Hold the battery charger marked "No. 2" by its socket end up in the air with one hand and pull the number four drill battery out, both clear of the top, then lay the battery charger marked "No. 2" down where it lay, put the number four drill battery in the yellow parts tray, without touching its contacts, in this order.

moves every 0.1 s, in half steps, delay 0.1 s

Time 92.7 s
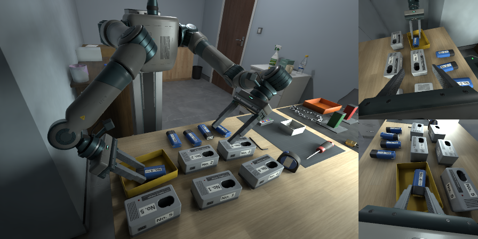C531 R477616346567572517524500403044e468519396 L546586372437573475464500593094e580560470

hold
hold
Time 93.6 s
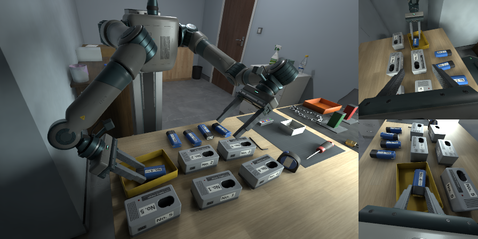C531 R477616346567572517524500403044e468520396 L549583373436573476464500593094e583557471

hold
hold
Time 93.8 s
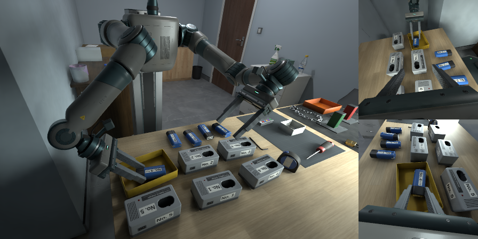C531 R477616346567572517524500403044e468520396 L548583373436573476464500593094e583557471

R500502503499500502511
hold
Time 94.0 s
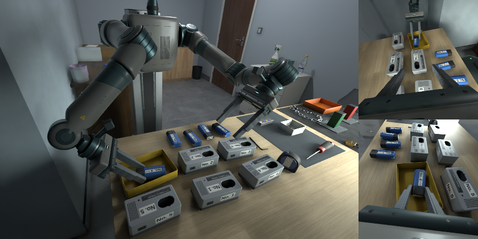C531 R477616346567572517524500403045e468520396 L548583373436573476464500593094e583557471

hold
R500498503500500500500
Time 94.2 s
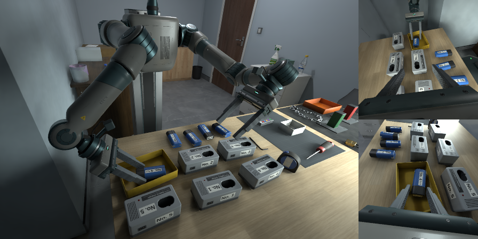C531 R477616346566573517524500403055e468520396 L548583372437573476464500593094e582557471

hold
R499490502
R499478502
